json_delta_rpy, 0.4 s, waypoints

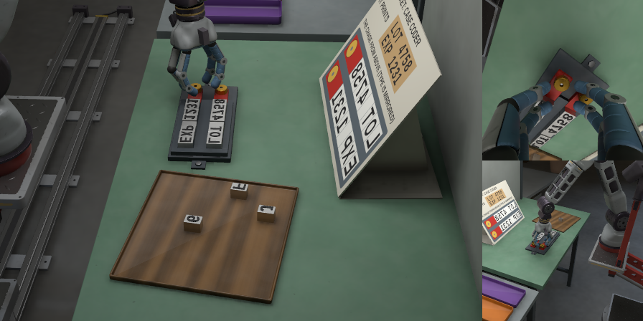R 693 224 51, 9 -11 -99, 80 61 0, 35, tips 18 -25 146, 18 26 147, -18 25 146, -18 -25 146. Camera 857 -1201 927, -4 80 -60, 100 5 -1

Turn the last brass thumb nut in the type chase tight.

{"arm": {"position": {"x": 6.6, "y": 12.1, "z": 0.5}, "rotation": {"roll": -0.2, "pitch": 0.1, "yaw": 50.4}, "thumb": {"thumb_x": 0.0, "thumb_y": -0.3, "thumb_z": -0.1}, "index": {"index_x": 0.0, "index_y": 0.4, "index_z": 0.0}, "middle": {"middle_x": 0.0, "middle_y": 0.1, "middle_z": 0.0}, "ring": {"ring_x": 0.0, "ring_y": 0.6, "ring_z": 0.1}}}
